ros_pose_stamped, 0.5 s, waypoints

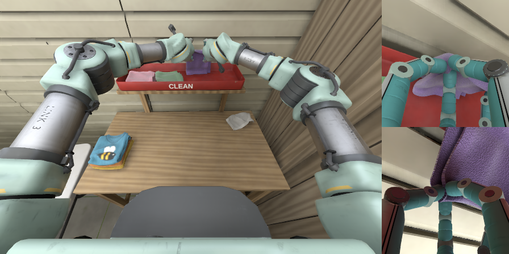R 829 -87 470, 94 12 -33, -11 99 5, 3, tips 0 -7 141, 10 2 143, -9 5 143. L 830 18 471, 93 -13 -33, 23 -49 84, 5, tips 0 13 144, 5 -4 141, -12 0 142. Base. Head 0 48. Camera 107 0 700, 66 0 -75, 0 -100 0
right_pose: {position: {x: 0.8291, y: -0.0871, z: 0.4699}, orientation: {x: -0.031, y: 0.815, z: 0.051, w: 0.576}}
right_gripper: {position: 0.0030}
right_thumb: {thumb_x: 0.0000, thumb_y: -0.0075, thumb_z: 0.1410}
right_index: {index_x: 0.0101, index_y: 0.0021, index_z: 0.1426}
right_middle: {middle_x: -0.0093, middle_y: 0.0052, middle_z: 0.1425}
left_pose: {position: {x: 0.8301, y: 0.0178, z: 0.4710}, orientation: {x: 0.724, y: 0.375, z: 0.472, w: 0.335}}
left_gripper: {position: 0.0046}
left_thumb: {thumb_x: 0.0000, thumb_y: 0.0128, thumb_z: 0.1442}
left_index: {index_x: 0.0047, index_y: -0.0038, index_z: 0.1410}
left_middle: {middle_x: -0.0121, middle_y: 0.0000, middle_z: 0.1423}
base: {forward: 0.0000, left: 0.0000, turn_left: 0.000}
head: {pan: 0.000, tilt: 0.838}

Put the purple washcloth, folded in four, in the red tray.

right_pose: {position: {x: 0.7593, y: -0.0866, z: 0.4423}, orientation: {x: -0.020, y: 0.914, z: 0.055, w: 0.401}}
right_gripper: {position: 0.0254}
right_thumb: {thumb_x: 0.0000, thumb_y: 0.0132, thumb_z: 0.1260}
right_index: {index_x: -0.0216, index_y: -0.0121, index_z: 0.1141}
right_middle: {middle_x: 0.0214, middle_y: -0.0123, middle_z: 0.1145}
left_pose: {position: {x: 0.7600, y: 0.0189, z: 0.4434}, orientation: {x: 0.804, y: 0.437, z: 0.318, w: 0.249}}
left_gripper: {position: 0.0274}
left_thumb: {thumb_x: 0.0000, thumb_y: -0.0146, thumb_z: 0.1248}
left_index: {index_x: -0.0217, index_y: 0.0123, index_z: 0.1151}
left_middle: {middle_x: 0.0228, middle_y: 0.0134, middle_z: 0.1136}
